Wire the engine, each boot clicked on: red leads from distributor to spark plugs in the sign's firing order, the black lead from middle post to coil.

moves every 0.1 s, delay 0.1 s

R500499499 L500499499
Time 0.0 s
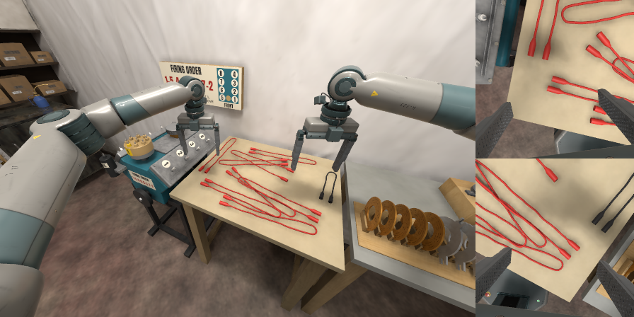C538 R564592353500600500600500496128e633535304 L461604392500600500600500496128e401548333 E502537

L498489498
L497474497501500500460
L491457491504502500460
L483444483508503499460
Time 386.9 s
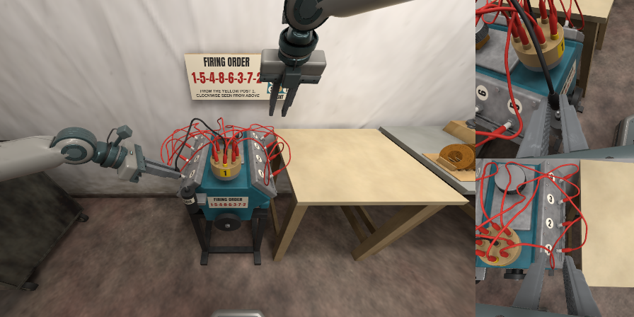C541 R536554364502590544600501495025e613484292 L447606350561571535550500413014e341552272 E500540

R584500490503485499500e580543460 L506515502
R577500491502486499500e570543461 L505513502
R569500491502488499500e558541464 L504512501
R557500493501490499500e544536471 L503511501
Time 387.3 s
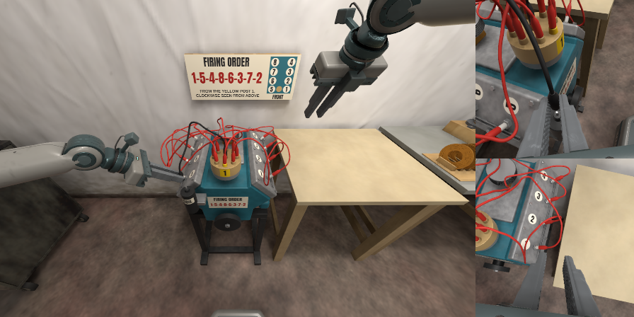C541 R561554361494588546599500511025e636497279 L449611351561571535550500413014e341554274 E500540

R545500494501492499500e533530477 L503510501
R530500496501494499500e521520484
R517499497
L500501499
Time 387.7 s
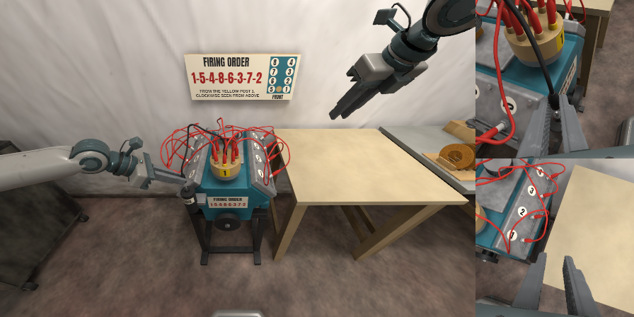C541 R574554360491588547598500520025e644504273 L449614351561571535550500413014e342555275 E500540

R502498498500500500500
R500499499
R500499499
hold
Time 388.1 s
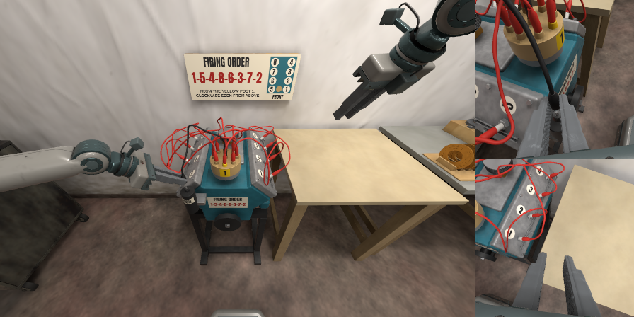C541 R576554360491588547598499521025e645505272 L450614351561571535550500413014e342555276 E500540

hold
hold
L499498497
hold
hold
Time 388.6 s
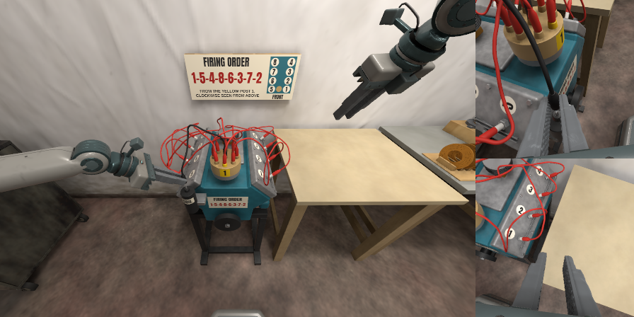C541 R576554360491588547598500521025e645505272 L449614351561571535550500413014e342555275 E500540

hold
hold
L500505499
L501510499500499500500
L501514499
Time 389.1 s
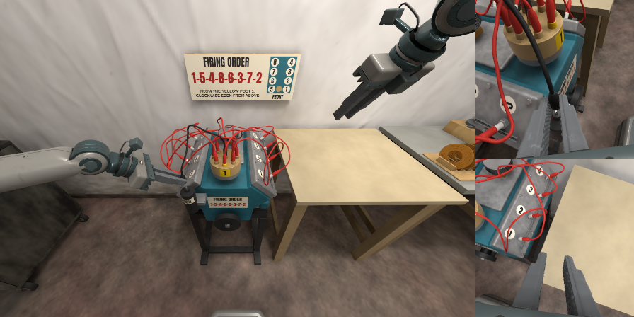C541 R576554360491588547598500521025e645505272 L449615351561571535550500413014e342555275 E500540

L501515500
L500515499
L500516499
L499515499499500501500
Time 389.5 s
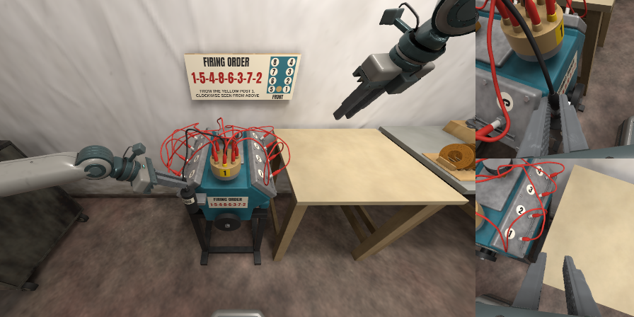C541 R576554360491588547598500521025e645505272 L449620351561571536550500414014e342557276 E500540

L499516499
L498520498498500503500
L499525496497500504500
L498525496496500505500
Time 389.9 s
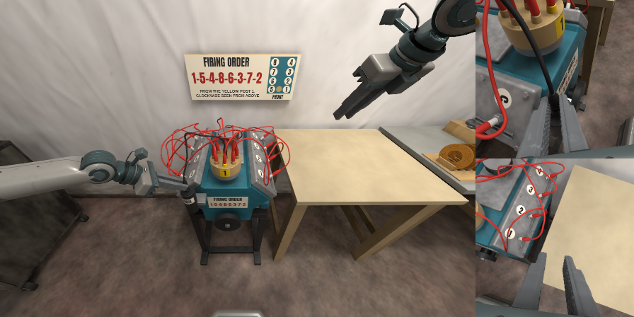C541 R576554360491588547598499521025e645505272 L449623352560571536551501414014e342559277 E500540

L498522496
L499514496497500503500e504498508
L500505497497500501500e502498504
L500500497498500501500e501495503
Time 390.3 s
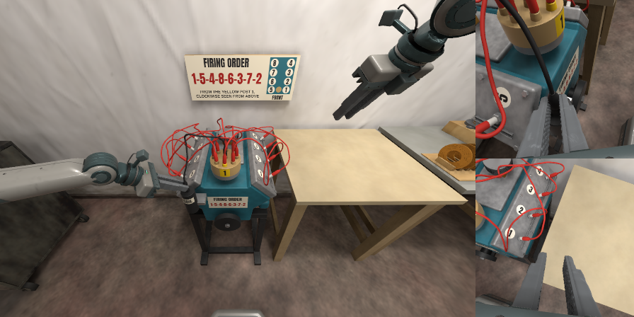C540 R576554360490588547598500521025e645506273 L449624352560571537551501414014e342558277 E500540

L501497497e500496502
L501496497499501500500
hold
hold
